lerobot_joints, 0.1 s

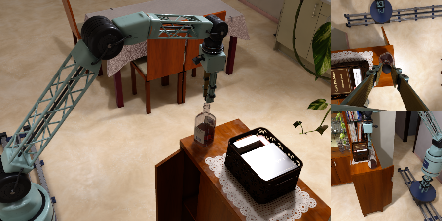R joints -1 38 66 0 75 -165, 934 23 1367, 1 0 -100, 24 97 0, 34. Torso joints 265. Camera 166 -1056 2344, 35 69 -63, 89 -45 0
{"j1.pos": -1.4, "j2.pos": 38.0, "j3.pos": 66.2, "j4.pos": 0.1, "j5.pos": 75.4, "j6.pos": -164.9, "grip.pos": 19, "t1.pos": 264.6}

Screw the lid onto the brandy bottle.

{"j1.pos": -1.4, "j2.pos": 38.1, "j3.pos": 65.9, "j4.pos": 0.2, "j5.pos": 76.0, "j6.pos": -164.9, "grip.pos": 14, "t1.pos": 264.6}
